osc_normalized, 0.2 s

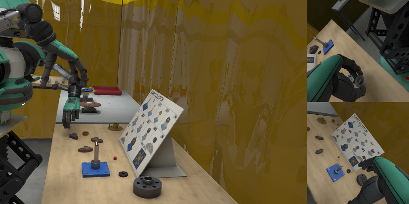R 319 -266 1194, 0 1 -100, 77 63 1, 96, tips 15 -12 123, 21 106 124, 4 106 125, -13 107 122, -28 104 102. L 232 221 913, 0 0 -100, -1 100 0, 23, tips 15 -27 124, 24 -65 125, 6 -64 125, -10 -40 60, -21 -40 54. Base. Camera 532 -1151 1337, 8 98 -20, 99 -6 9

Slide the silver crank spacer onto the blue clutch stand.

[0.000, 0.000, 0.000, 0.000, 0.000, 0.000, -1.00, 0.000, 0.000, 0.000, 0.000, 0.000, 0.000, 0.000, 0.000, 0.000, 0.000, 0.000, 0.000, 0.000, 0.000, 0.000, 0.123, -0.252, 0.086, 0.000, 0.000, 0.000, 0.83, 0.000, 0.000, 0.000, 0.000, 0.000, 0.000, 0.000, 0.000, 0.000, 0.000, 0.000, 0.000, -0.002, -0.001, -0.008, 0.000, 0.000, 0.000]
